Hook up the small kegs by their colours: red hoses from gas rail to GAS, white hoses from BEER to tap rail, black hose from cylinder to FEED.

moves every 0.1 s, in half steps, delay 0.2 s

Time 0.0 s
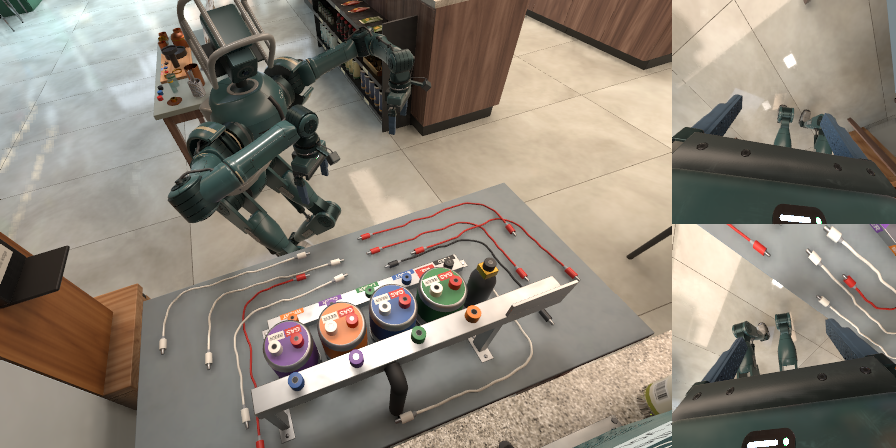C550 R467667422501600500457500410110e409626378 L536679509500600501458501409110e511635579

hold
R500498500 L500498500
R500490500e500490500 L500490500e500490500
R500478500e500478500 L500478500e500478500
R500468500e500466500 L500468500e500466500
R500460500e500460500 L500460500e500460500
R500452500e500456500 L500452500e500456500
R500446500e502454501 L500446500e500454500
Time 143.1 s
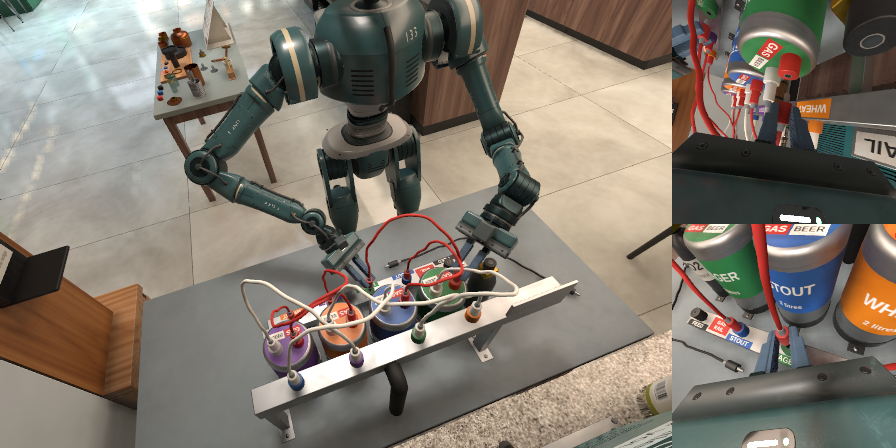C550 R500697360560561449435500424016e404634413 L548664345441558444569500428016e598655446

R500510500 L503512505
R500510500500502500500 L502510501
R500510500 L498512499
R500512500 L498512499
R500512500 L498514499
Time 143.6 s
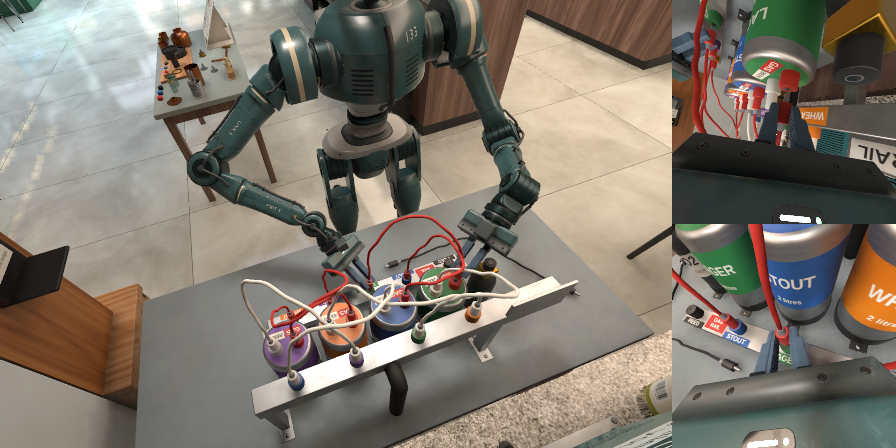C550 R500700360560561449435500424016e404635414 L549667347440557444568500427016e599656448

R500514500 L500514500
R497518501501500503500 L502520501503500499500
R495524503503500503500 L502528501505500497500
R495528503505500504500 L502536501508500496500
R492530504506502506500 L504538501510498495500
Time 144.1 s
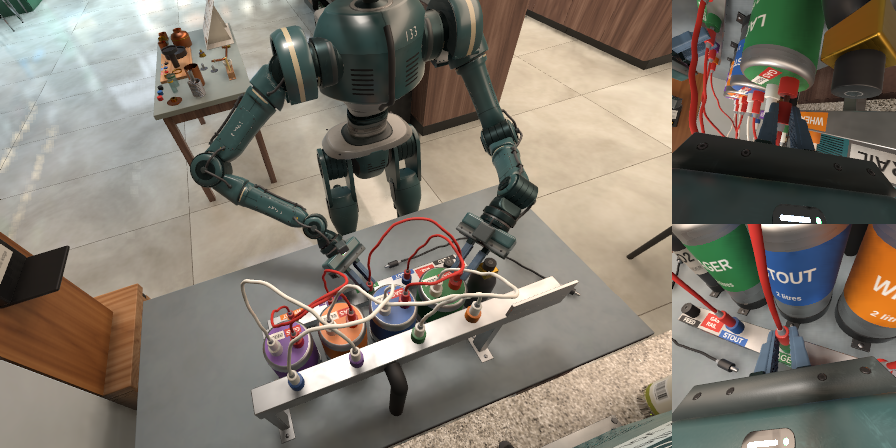C550 R501702360560561448435500424016e405637414 L549669347440557443568500427016e599657449

R492538504508502509500 L504548501
R490544505 L504556501513500493500
R490542505510502507500 L505558504
R488540505 L505554504513500492500
R488542505
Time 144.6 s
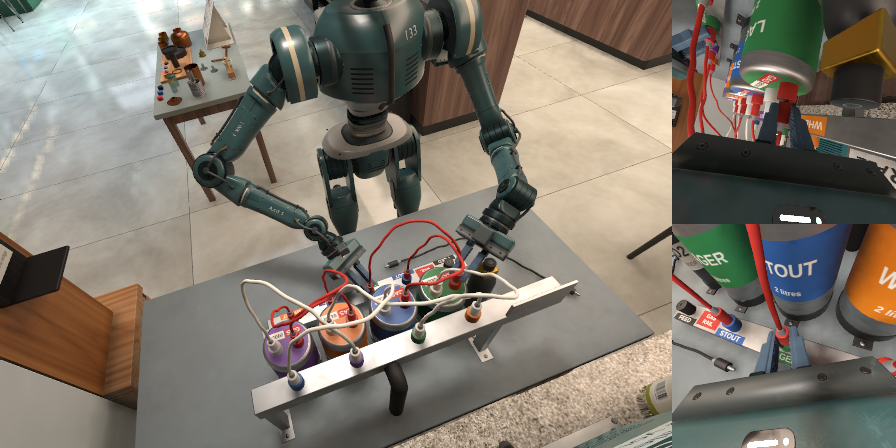C550 R501704360560561448435500424016e406638414 L549672347440557444569501427016e598657448

hold
hold
R492530504506500506500 L504538501510500495500
R495518503505500504500 L502524501506500495500
R497506501501500503500 L502510501501500498500
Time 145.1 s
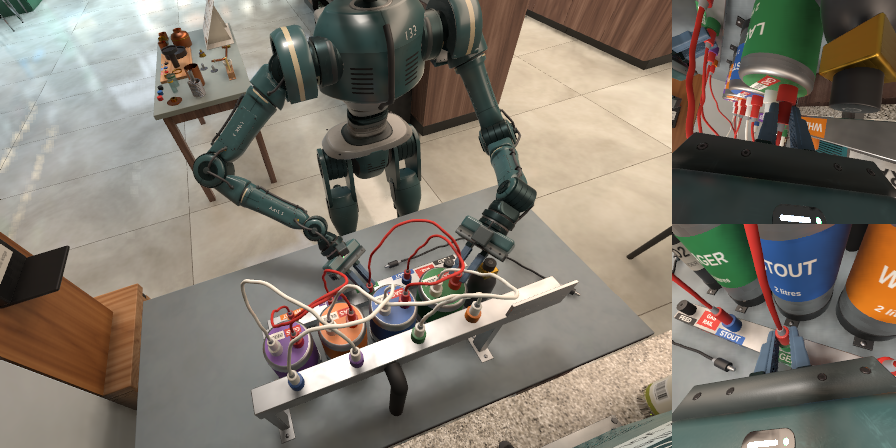C550 R501704360560561448435500424016e406638414 L549672347440557444569500427016e598657448

R500496500500500500500 L500496500498500499500
R500494500 L500494500
hold
hold
R500494500498500499514 L500494500498500499514
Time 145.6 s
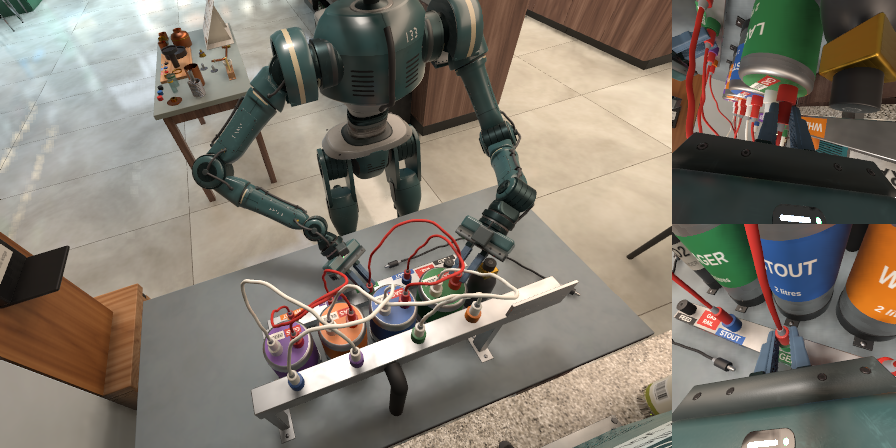C550 R501704360560561448435500424016e405638415 L549672347440557444569500427016e598658449

hold
hold
hold
hold
hold
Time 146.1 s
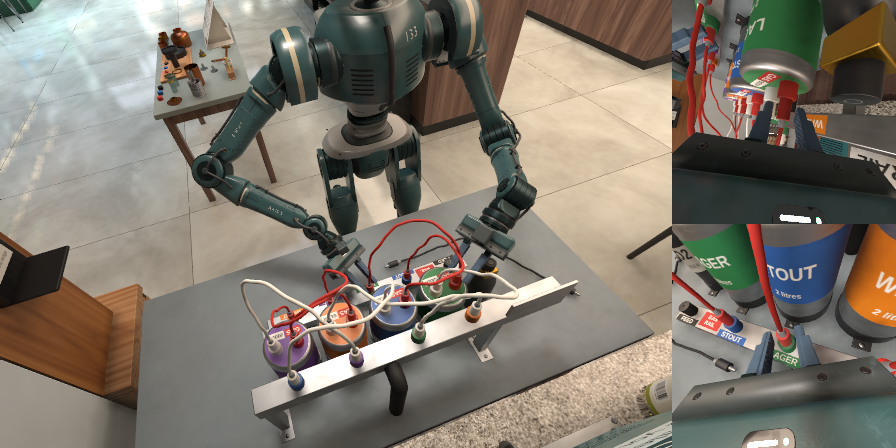C550 R501703360560560448435499424030e405638415 L549671347441557443569499427030e598658449

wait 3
R500504500
hold
L500502500
hold
hold
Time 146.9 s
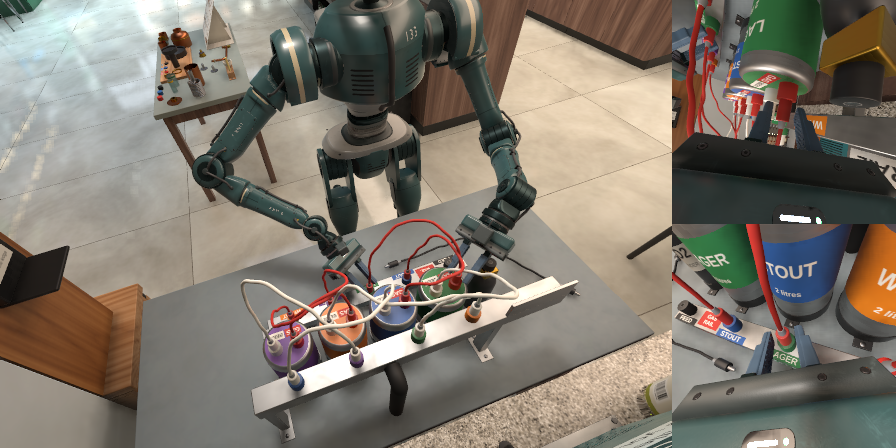C550 R501704360560560448435499424030e405638415 L549671347441557443569499427030e598658449

R483484515 L516486516
R470470530502500501500e466460508 L536468532503502499500
R471474539510496509500e471446491 L562452536509512490500
R481488540516490522500 L578448531516524482500
R491504543523482533500 L588462521522536471500
R495512549529474541500 L589484518524544464500
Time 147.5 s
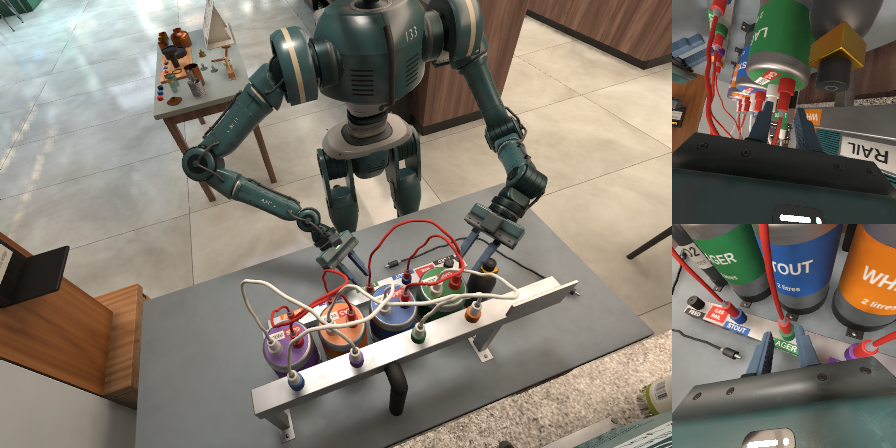C550 R496699366558565452436500423030e400629414 L558663353440562449565499424030e607652449

R498514552531468548500 L593504517521546459500
R500514554529466549503 L596520515518546457504
R504514554526466550500 L598532514516546455500
R507514552523466553506 L599542512513546454507
R510512547519466554500 L598554510507544452500
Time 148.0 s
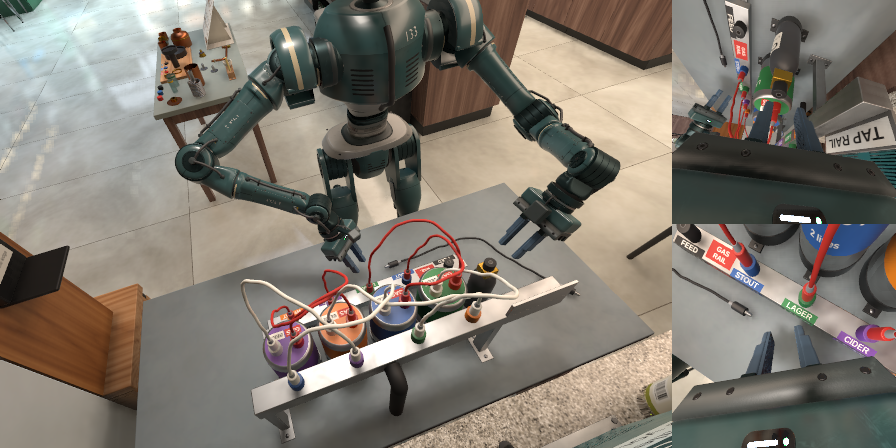C550 R495702379535592483457499410033e409623399 L582663357453587484530499405034e615634437

R514510542515466553504 L596562509502546453504
R518508535511468552500 L592566508500546452500
R521508527507468552503 L589570505496546453504
R525506520504468554500 L585572502490546453500e519504519
R529504513502468555504 L582574501487544454500
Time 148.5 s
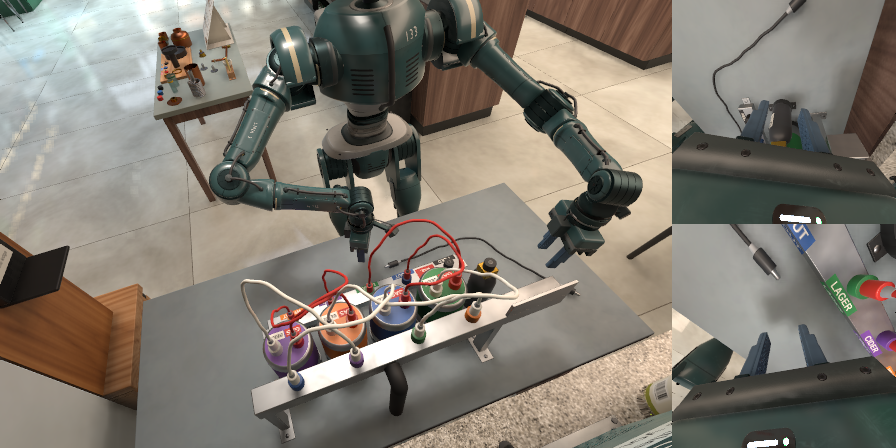C550 R499705390490599501486500401043e436629386 L608678360492600501489500401046e616629435

R537502503498466554500 L576572499485544455500
R544500495495464551500 L568572498482544459500
R553502483494464538500 L562576496478544462500
R562504476495464523500 L558576497477540467503
R557512472496474511500 L542564499482528478500
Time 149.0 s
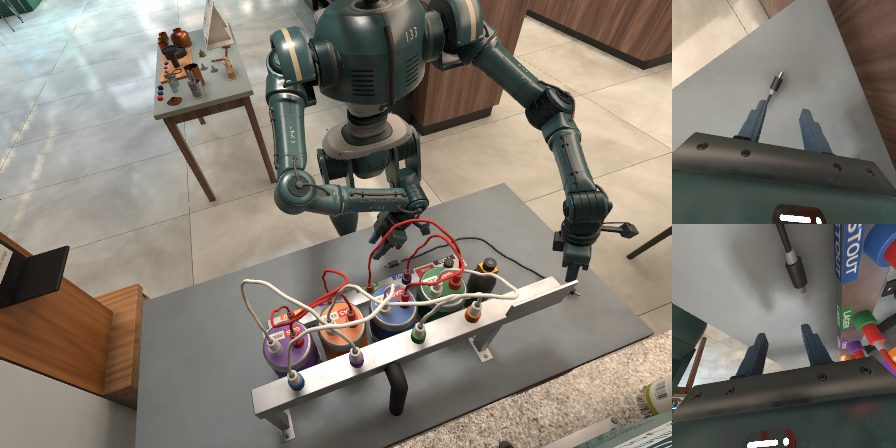C550 R508706392446584491517500402047e472632385 L628697360529594484450500414046e621634444

R544516474499488504500 L526546498490514486500
R522512484 L511524497495506494500
L503510499
R502502501
hold
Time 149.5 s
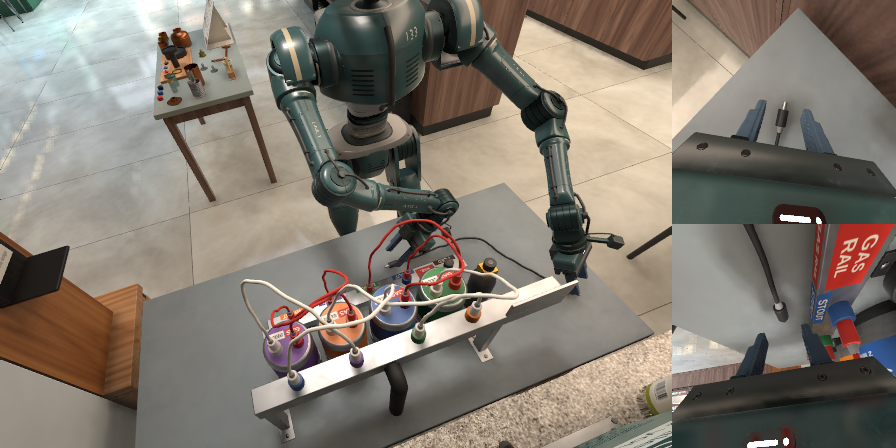C550 R519709386441579481532501405047e484633389 L636709359538587468434500425049e621638448

hold
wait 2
L500498500
hold
L500498500
hold
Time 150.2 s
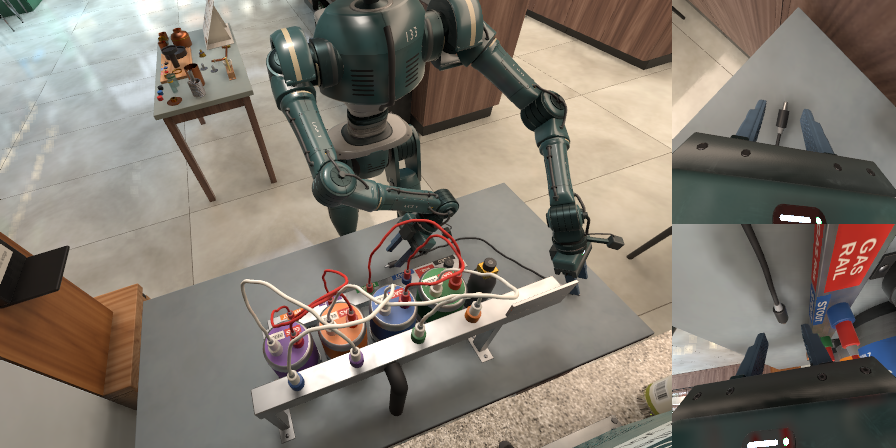C550 R519709386442579481532500405047e484633389 L636709359538587468435500424049e622638448

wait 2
R500506500500498500491 L496506501498500499490
R500514500500500500481 L491514503498500499479
R502526501e510506507 L488526505499500497500
R502534501 L489532503
R500534500 L493534502
